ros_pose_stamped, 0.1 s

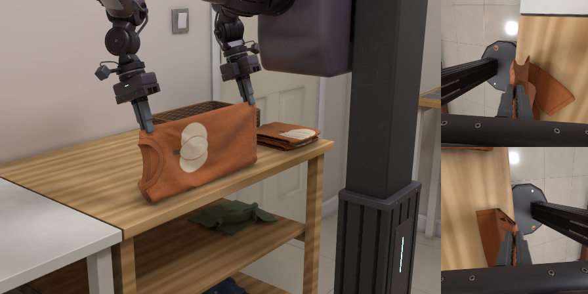R 381 -173 1009, -35 0 -94, -94 0 35, 4. L 381 212 1008, -34 0 -94, 94 0 -34, 4. Base. Camera -588 1053 1341, 63 -72 -29, -75 -66 -1
right_pose: {position: {x: 0.3812, y: -0.1726, z: 1.0093}, orientation: {x: 0.696, y: -0.696, z: -0.124, w: 0.125}}
right_gripper: {position: 0.0043}
left_pose: {position: {x: 0.3806, y: 0.2122, z: 1.0080}, orientation: {x: -0.695, y: -0.698, z: 0.124, w: 0.124}}
left_gripper: {position: 0.0044}
base: {forward: 0.0000, left: 0.0000, turn_left: 0.000}

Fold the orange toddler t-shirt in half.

right_pose: {position: {x: 0.3790, y: -0.1728, z: 1.0057}, orientation: {x: 0.695, y: -0.694, z: -0.133, w: 0.134}}
right_gripper: {position: 0.0062}
left_pose: {position: {x: 0.3778, y: 0.2126, z: 1.0043}, orientation: {x: -0.693, y: -0.696, z: 0.132, w: 0.133}}
left_gripper: {position: 0.0058}
base: {forward: -0.0001, left: -0.0001, turn_left: 0.000}
